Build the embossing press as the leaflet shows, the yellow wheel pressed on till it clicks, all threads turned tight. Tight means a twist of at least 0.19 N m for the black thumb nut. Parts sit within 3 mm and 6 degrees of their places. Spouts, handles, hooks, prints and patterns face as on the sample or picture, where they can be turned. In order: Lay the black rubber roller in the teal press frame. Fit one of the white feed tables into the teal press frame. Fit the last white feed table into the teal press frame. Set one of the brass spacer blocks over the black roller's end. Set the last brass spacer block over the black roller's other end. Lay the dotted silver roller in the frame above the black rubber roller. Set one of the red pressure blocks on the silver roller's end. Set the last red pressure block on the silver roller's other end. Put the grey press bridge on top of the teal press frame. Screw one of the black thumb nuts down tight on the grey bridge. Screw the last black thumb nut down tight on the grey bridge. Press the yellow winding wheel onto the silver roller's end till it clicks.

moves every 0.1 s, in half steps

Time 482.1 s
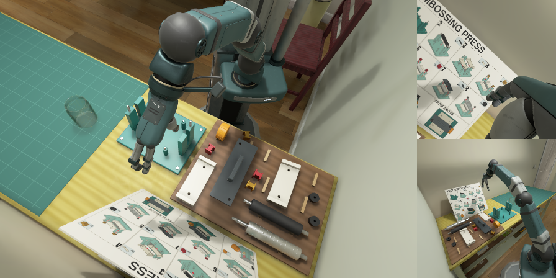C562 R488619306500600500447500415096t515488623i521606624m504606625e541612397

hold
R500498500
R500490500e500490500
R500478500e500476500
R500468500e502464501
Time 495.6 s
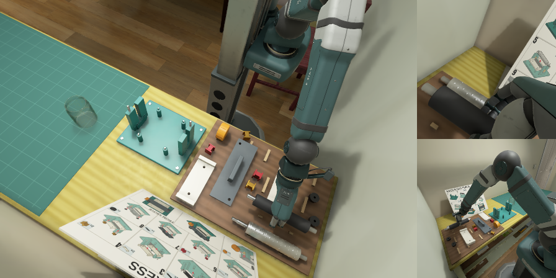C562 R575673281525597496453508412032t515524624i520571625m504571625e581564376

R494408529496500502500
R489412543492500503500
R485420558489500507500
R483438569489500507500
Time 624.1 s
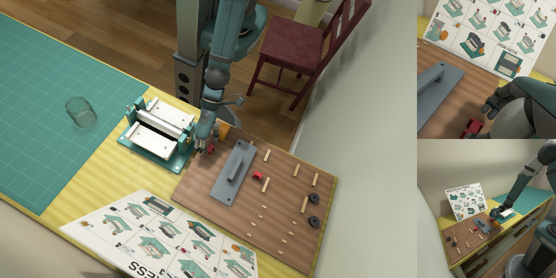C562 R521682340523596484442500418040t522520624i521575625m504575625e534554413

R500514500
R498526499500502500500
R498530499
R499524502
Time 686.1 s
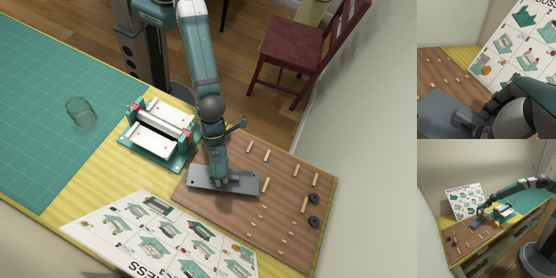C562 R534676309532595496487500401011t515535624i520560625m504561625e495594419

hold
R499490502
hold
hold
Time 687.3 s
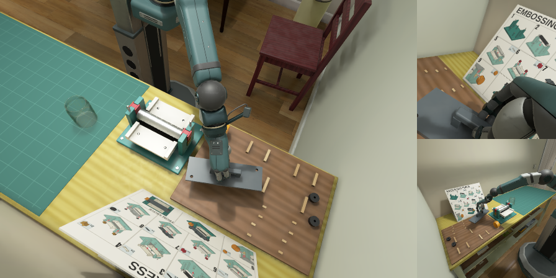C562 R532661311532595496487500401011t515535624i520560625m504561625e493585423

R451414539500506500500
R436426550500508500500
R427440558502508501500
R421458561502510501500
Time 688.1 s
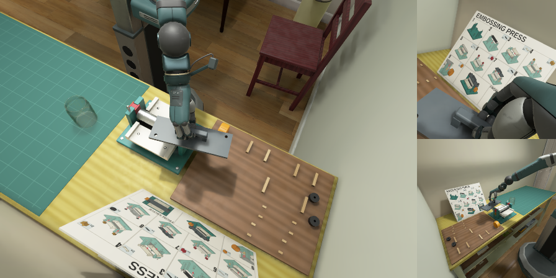C562 R503643333531595492474500403011t515535624i520560625m504561625e480557446

R412492566502514501500
R412494566502514501500
R414494566502514501500
R417496563502514501500
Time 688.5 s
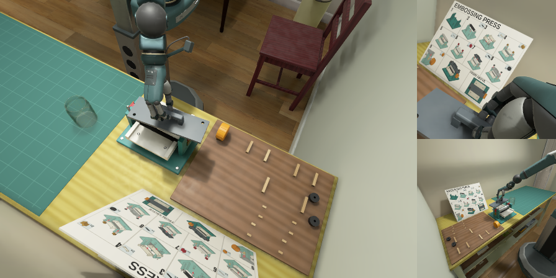C562 R486643347530595489464500407011t515535624i520560625m504561625e474550457

R422496557502514501500
R434494549502512501500
R445494540502510501500
R458494530500508500500
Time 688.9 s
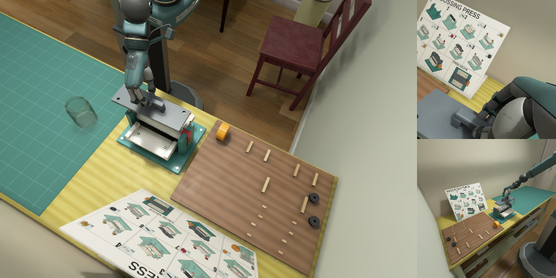C562 R473643357528595487456500410011t515535624i520560625m504561625e471546466

R469494521500506500500
R481496513
hold
hold
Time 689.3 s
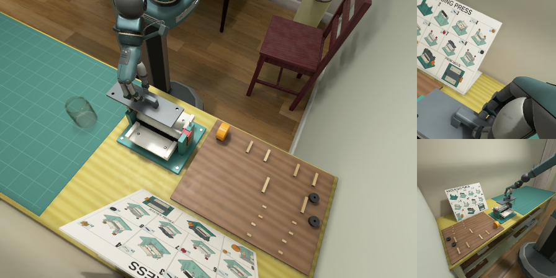C562 R468643360528595486454500411011t515535624i520560625m504561625e471545468

hold
R500494500500500500500
B501500500
R500494503 B510500500
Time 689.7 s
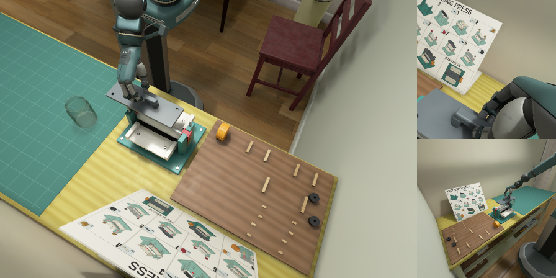C562 R469643360528595486454500411011t515535624i520560625m504561625e471545468

R500494503 B524500500
B537500500
B540500500
B532500500
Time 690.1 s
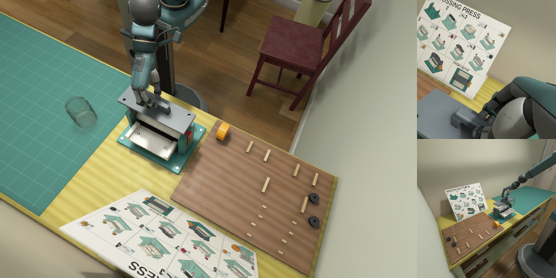C562 R480643354528595486454500411011t515535624i520560625m504561625e482545462

B515500500
hold
hold
hold
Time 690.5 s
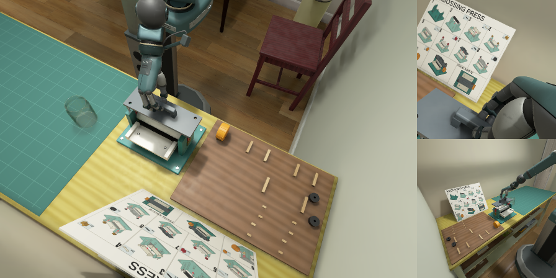C562 R482643352528595486454500411011t515535624i520560625m504561625e485545460

hold
hold
hold
hold
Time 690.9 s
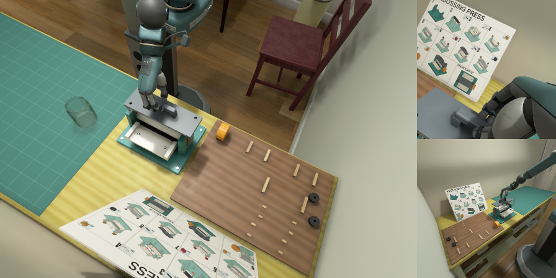C562 R483643352528595486454500411011t515535624i520560625m504561625e485545460

hold
R493500505499500502500
R488506508
R484512510497500503500
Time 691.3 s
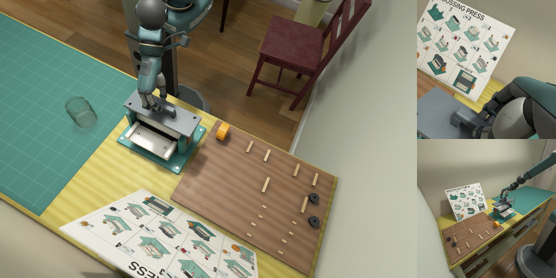C562 R482644353527595485454500411011t515535624i520560625m504561625e485545460

R484512510497500503500
R488506508
hold
hold
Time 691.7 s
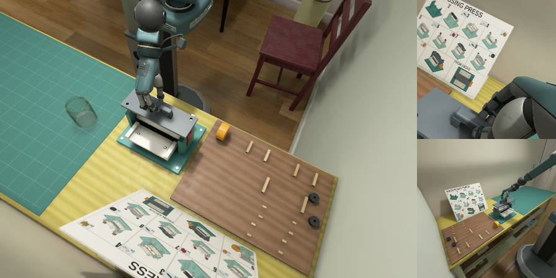C562 R480646354526595484453498412011t515535624i520560625m504561625e485545460

hold
R499500502t504528488i500482492m501488494
R497508503499500502500
R497514503
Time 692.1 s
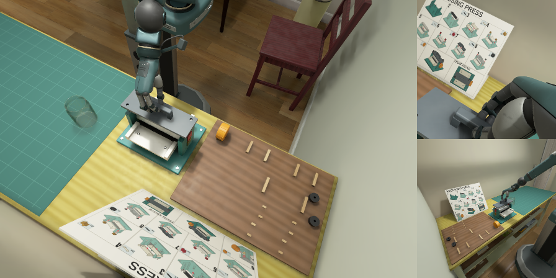C562 R479648354525595484454498411011t515534624i521560625m505560625e484546459

R499514502
R499516502
R500518503
R502518501
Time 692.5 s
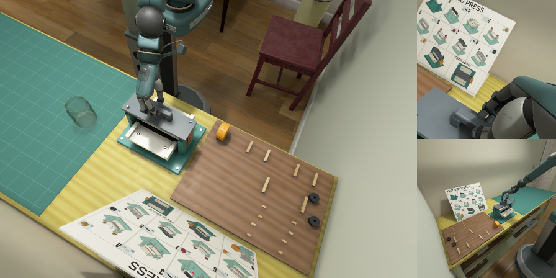C562 R479652354525595484454497411011t515534624i521560625m505560625e484547457

R502516501
R500508500
hold
hold
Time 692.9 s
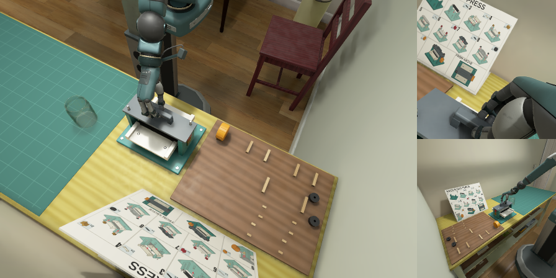C562 R479655354525595484454497411011t515534624i521560625m505560625e484547455

R500500503t502522492i499487495m500491496
Rt501508498i500496499m500497499
Rt500499500i500501500m500501500
Rt500497500i500503500m500503500
Rt500495500i500505500m500505500
Rt500491500i500509500m500508500
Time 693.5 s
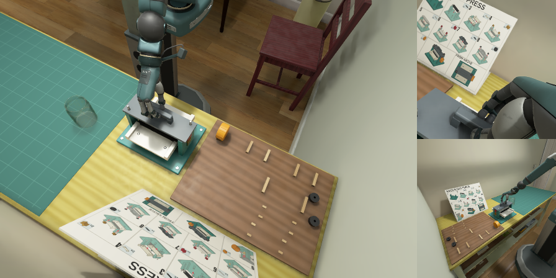C562 R479655354525595484454497411018t515531624i521563625m505564625e484547455

R500500500t500493500i500506500m500506500
Ri500502500m500503500
Rt500499500
hold
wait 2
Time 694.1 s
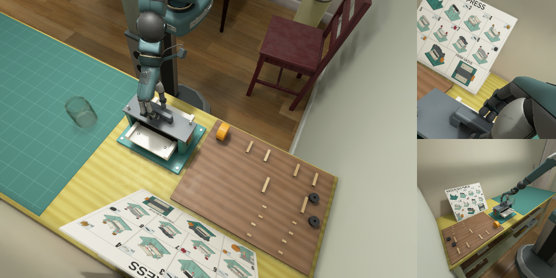C562 R479655354525595484454497411029t515525624i521568625m505569625e484547455

R500496500
R501478498
R508458497502498501500
R534450487502488504500
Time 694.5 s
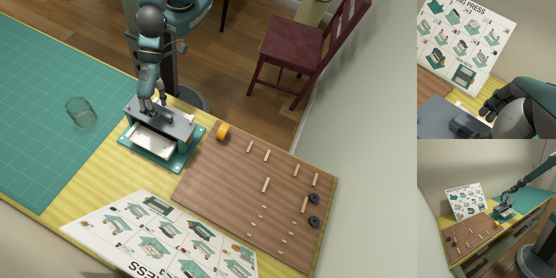C562 R481649354525596485455498411029t515525624i521568625m505569625e484546457

R562454477502478507500
R585470465502472507500
R596488461503470508500
R602498461503470508500
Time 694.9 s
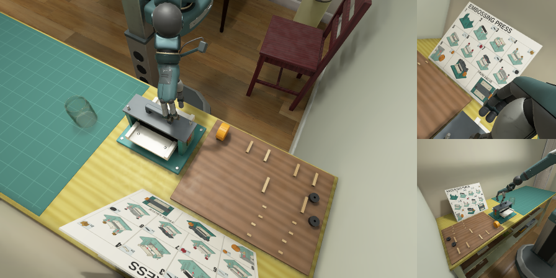C562 R497644347522597492474497404029t515525624i521568625m505569625e488547456

R605500461501468508500
R606500462501470508500
R606498462501470508500
R603498462501472508500
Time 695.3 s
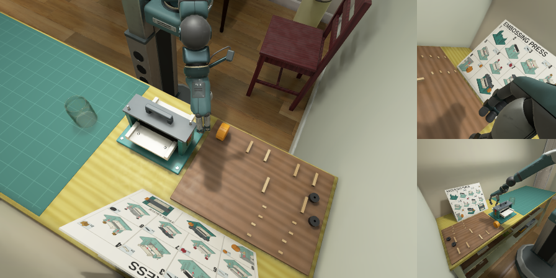C562 R518644339516599497495498400029t515525624i521568625m505569625e494551447

R603500462501472508500
R605500463499472507500
R605500463498472509500
R605500463499474507500
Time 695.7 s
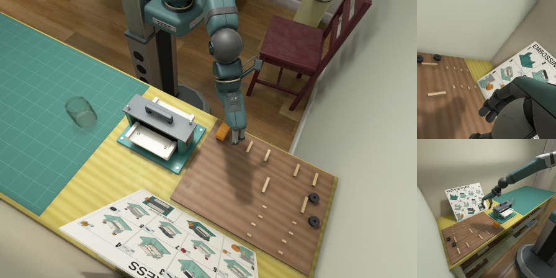C562 R538644331510600500516498401029t515525624i521568625m505569625e501558438

R603500462499474507500
R603500462499476507500
R602500464498476509500
R597500467498476509500
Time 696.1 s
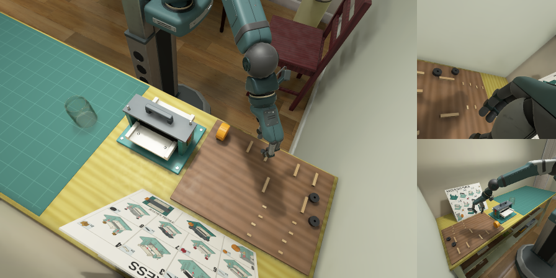C562 R559644323504600501533500406029t515525624i521568625m505569625e511568429

R590500469498478506500
R572498475499484504500
R551500483497490503500
R525498492499494502500
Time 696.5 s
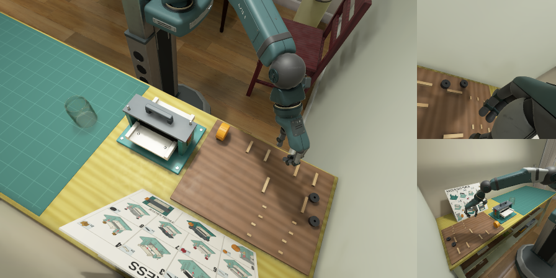C562 R572644318500600500543500410029t515525624i521568625m505569625e518580422

hold
R503498500
hold
hold
hold
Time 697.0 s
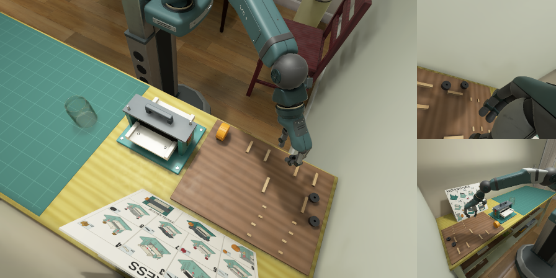C562 R572644318500600500543501410029t515525624i521568625m505569625e519581422

hold
R500500500
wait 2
Rt500499500i500502501m499499500
Rt500492501i499511502m500491494
Rt500478502i497524502m501478477
Rt500469499i495528499m502477462
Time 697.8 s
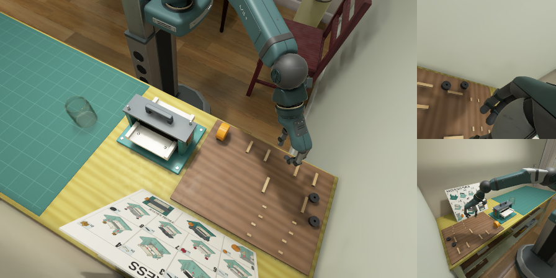C562 R572644318500600500543501410038t515516626i520580628m503558617e519581422

Rt500471497i495526496m503486462
hold
Rm500500487
Rm500499493
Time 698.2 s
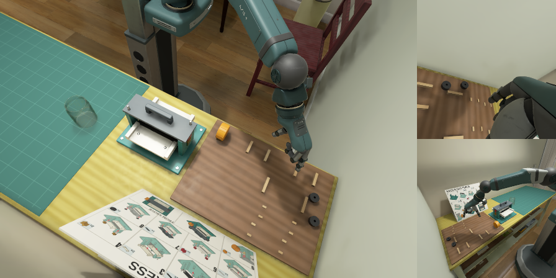C562 R572644318500600500543501410072t515488623i516605624m506544579e519581422

hold
hold
Rm500500499
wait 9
B502500500
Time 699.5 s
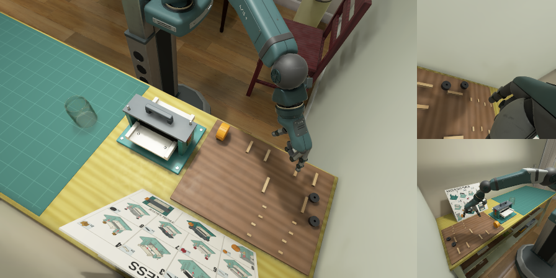C562 R572644318500600500543501410072t515487623i515606624m506543574e519581422

B510500500
R501502498 B525500500
B540500501
B552500501
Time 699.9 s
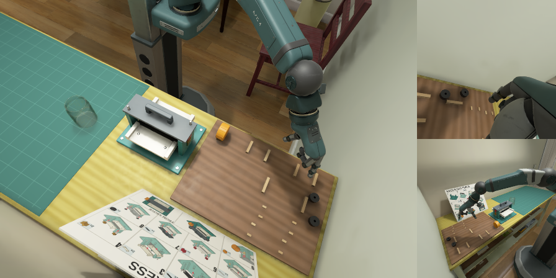C562 R583644313500600500543500410072t515487623i515606624m506543574e527582417

B559500501
B561500501
B557500501
B550500501
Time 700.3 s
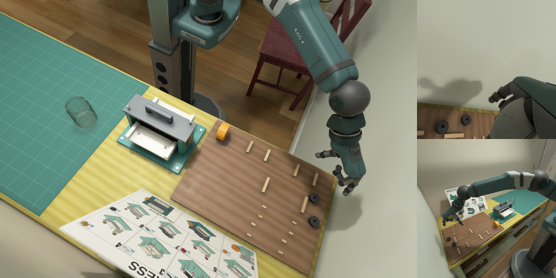C562 R605645301499600501543501410072t515487623i515606624m506543574e548582406

B539500501
B524500501
hold
hold
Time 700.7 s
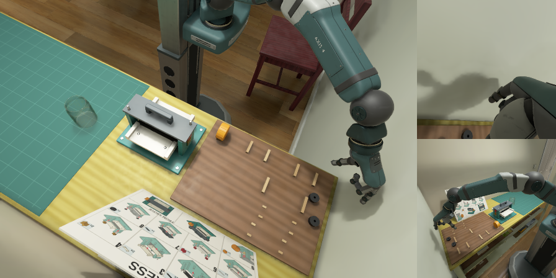C562 R613645297499600501544501410072t515487623i515606624m506543574e559582401

hold
hold
hold
hold
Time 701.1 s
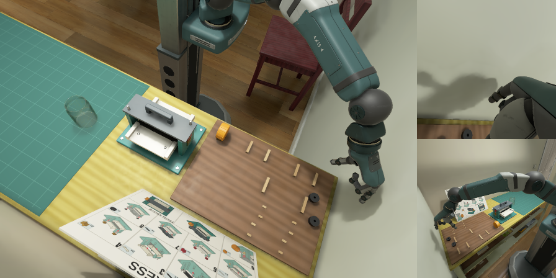C562 R612645297500600500544501410072t515487623i515606624m506543574e558582401

hold
hold
R500500500
hold
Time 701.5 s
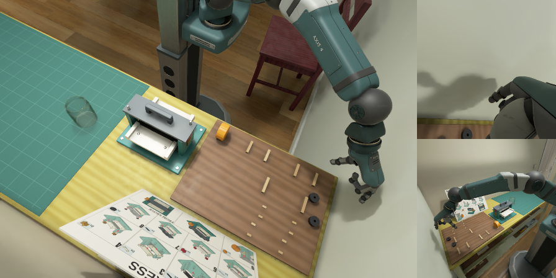C562 R612644297500600500544501410072t515487623i515606624m506543574e558582401

hold
hold
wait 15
R500518500t500509502i500485502
R500538497t500512502i500482502
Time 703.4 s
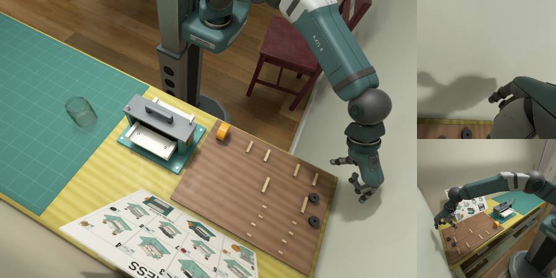C562 R612645297500600500544500410069t515489623i515602624m506543574e558582401

R500558497t500515501i500485501
R498568496t500511500i500489500
R497576497500502500500t500509500i500489500
R497580497t500511500i500490500
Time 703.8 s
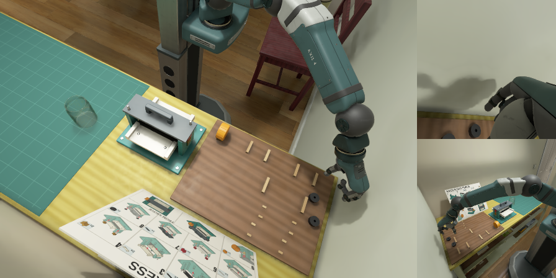C562 R612659297500600501543501410043t515505625i515583626m506543574e559586398

R498584499t500511500i500496500
R498582499498500499500t500509500i500497500
R500574500t500501499i500494499
R500566500t501512498i502482497m500500497
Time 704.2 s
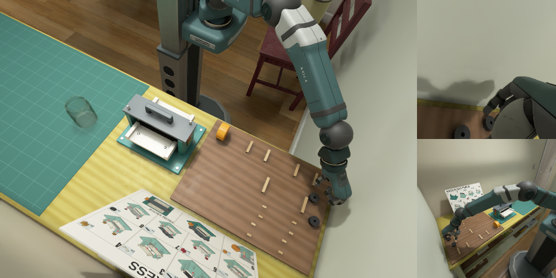C562 R612676296500600500543500410030t515515625i515576625m506544574e560592396

R500552500t500502500i500496500m499500500
R500538500i499505501m500500501
R500520500
R500506500
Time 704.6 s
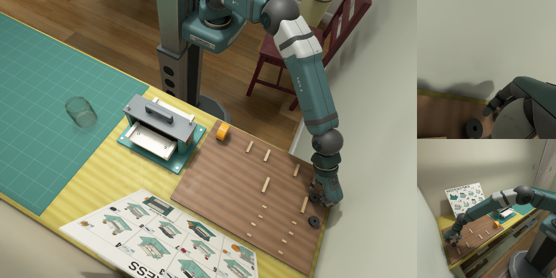C562 R612684296500600500543500410026t515518625i515574626m506543574e561597394

hold
hold
R500512500
R499524502
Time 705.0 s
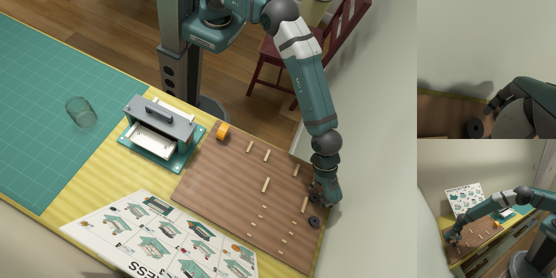C562 R612686296500600500543500410027t515518625i515576626m506543574e561597394

R499528502
R500524500
hold
R500504500
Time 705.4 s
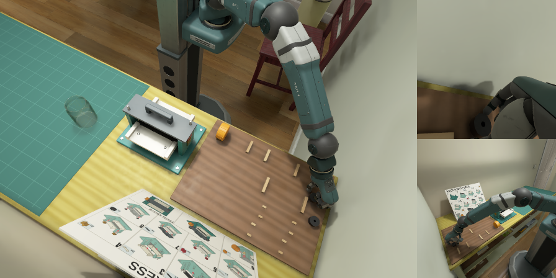C562 R612690296500600500543500410027t515518625i515576626m506543574e562600393

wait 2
Rt500506500i500494500
hold
Rt500506500i500494500
Rt500505500i500494500
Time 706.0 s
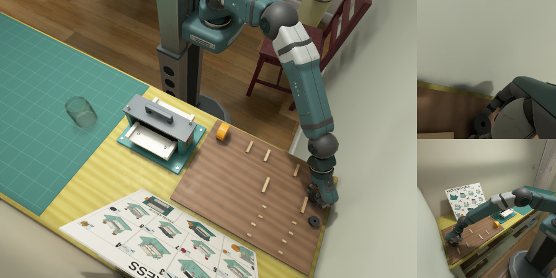C562 R612690296500600500543500410019t515523625i515571626m506543574e562599393

Rt500505500i500494500
Rt500501499i500497499
Rt500505498i501494498m500500499
Rt500509497i501491497m500500497
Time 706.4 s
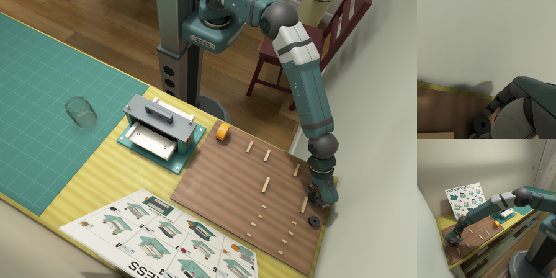C562 R612690296500600500543500410017t515524624i515568625m506544574e562599393

Rt500510498i501491498
Rm500500497
Rm500500497
Rm500500497
Rm500500497
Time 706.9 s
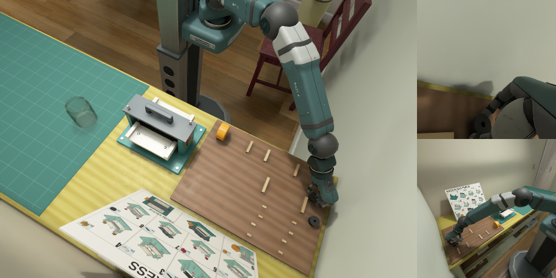C562 R612690296500600500543500410016t515525624i515568625m506544569e562599393

R500488500
R500466500m500500497
R493438502502502501500
R485414503t501509498m500500497
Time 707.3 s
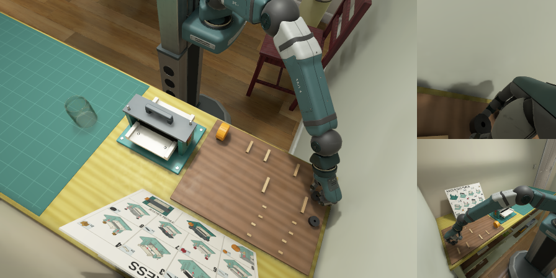C562 R611683297500600500543500410016t515525624i515568625m507544566e561596394

R471404507500504500500
R451408511500506500500m500501498
R432420515500508500500
R416434518500510500500
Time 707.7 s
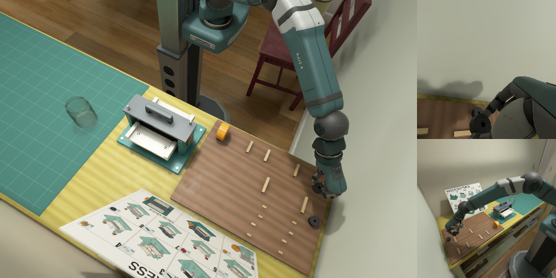C562 R602665299500600500539500408016t515525624i515568625m507545564e555581400

R408448519502512501500
R401460521502514501500
R395470521502516501500
R394476522500516500500
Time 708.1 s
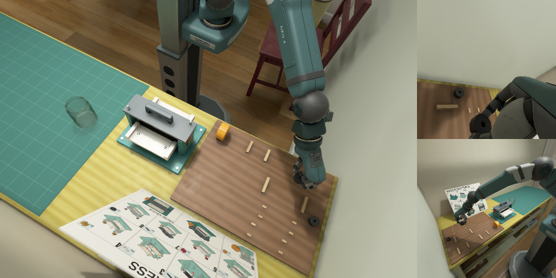C562 R582656303500600500530500405016t515525624i515568625m507545564e546568407

R394482522502516501500
R392488521502516501500
R390494524502518501500
R392498528500518500500
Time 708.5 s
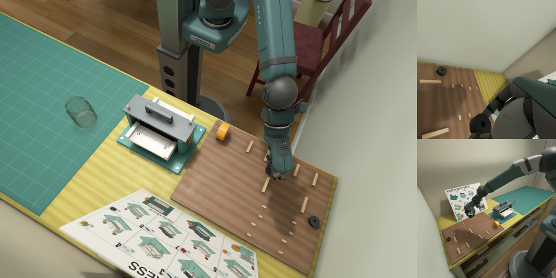C562 R561653308500600500518500402016t515525624i515568625m507545564e537560413

R395498537502516501500
R398500542502516501500
R400500549502518501500
R401500555500518500500
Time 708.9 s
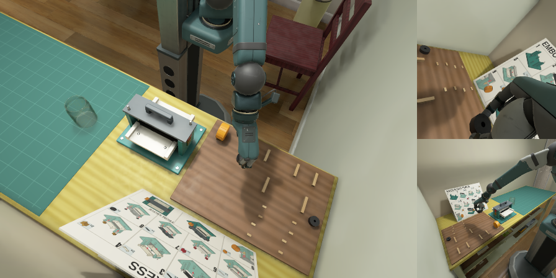C562 R540653317500600500506500400016t515525624i515568625m507545564e530554420

R404498560500518500500
R407500563502518501500
R412500566502518501500
R413500571502518501500
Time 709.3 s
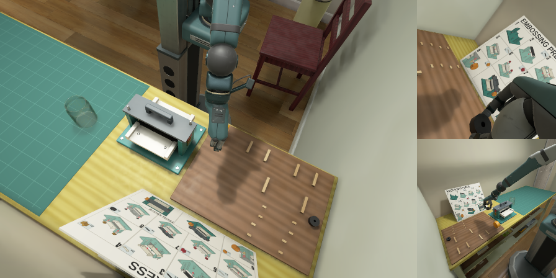C562 R522653330501600500493500400016t515525624i515568625m507545564e524549430

R416498573502518501500
R424500574502518501500
R437500564502516501500
R453500549502512501500
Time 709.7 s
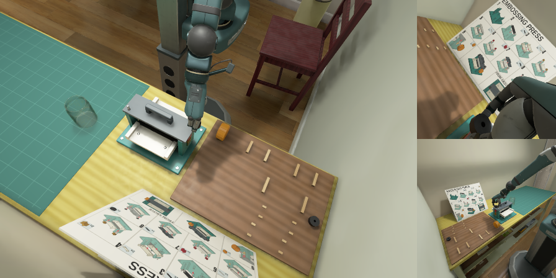C562 R507653345501600500480500402016t515525624i515568625m507545564e522545441

R470500529
R484500513
hold
R497500500500502500500
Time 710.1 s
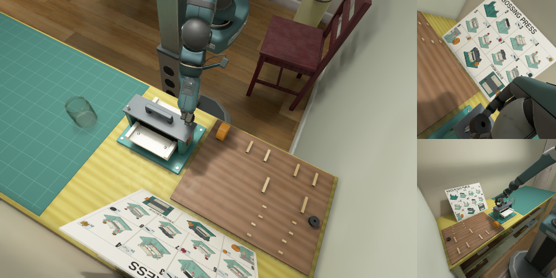C562 R503653349500600501478501403016t515525624i515568625m507545564e521544444

hold
R500500500500500500500
R500500500 B501500500
B503500500
